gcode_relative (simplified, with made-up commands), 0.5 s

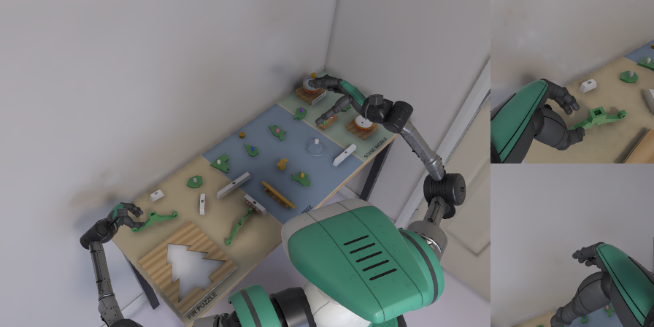R 521 -159 481, 41 75 -51, 90 -25 36, 96, tips 15 -12 123, 21 106 124, 4 106 125, -13 107 122, -28 104 102. L 609 401 65, 2 -60 -80, -100 -4 0, 28, tips 15 -24 124, 23 -67 126, 7 -68 125, -10 -40 66, -21 -40 59. Base. Camera -176 332 1235, 58 -23 -78, -37 -93 0

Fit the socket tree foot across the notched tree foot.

T2 G91 G1 X1.2 Y-15.2 Z-29.4 A-0.2 B-0.4 C0.5 S9.6
T2 M100 (thumb) 0.2 -5.9 0.0
T2 M100 (index) 0.1 10.7 -0.8
T2 M100 (middle) 0.0 7.4 0.1
